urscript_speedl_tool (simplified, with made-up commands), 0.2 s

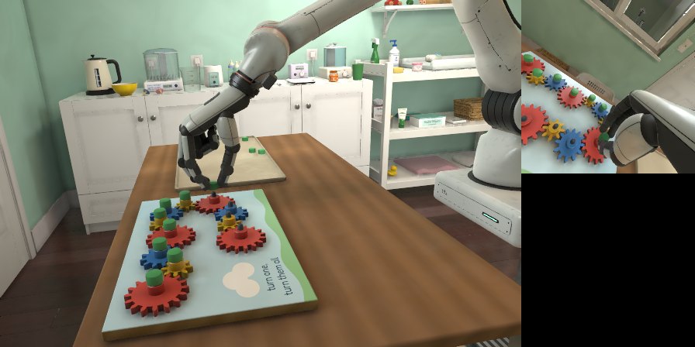R -114 266 781, 1 100 0, -99 1 -11, 14, tips 22 47 176, 34 82 178, 9 83 178, -15 61 79, -31 60 72. Base. Camera 348, -2 31 95, 100 5 0

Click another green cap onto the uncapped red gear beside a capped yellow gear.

speedl(in_tool([-0.007, 0.003, 0.005, 0.00, 0.00, 0.00]), a=5)
rq_move(255)
set_thumb([0.000, 0.000, 0.000])
set_index([0.000, 0.000, 0.000])
set_middle([0.000, 0.000, 0.000])
set_ring([0.000, 0.000, 0.000])
set_little([0.000, 0.000, 0.000])
set_base([0.000, 0.000, 0.00])
